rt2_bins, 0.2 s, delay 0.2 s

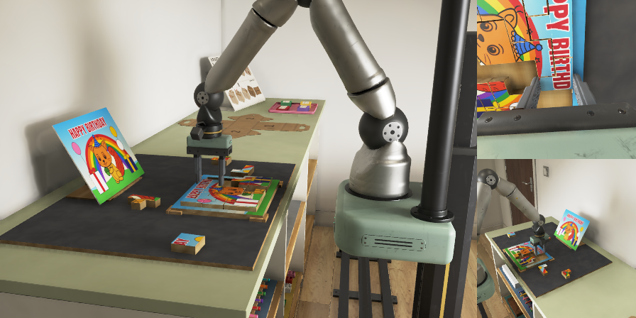R 473 23 836, 0 0 -100, 100 0 0, 50. Camera 124 1250 1242, 21 -94 -26, -98 -22 0

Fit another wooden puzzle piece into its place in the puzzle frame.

0 128 128 128 128 128 128 104
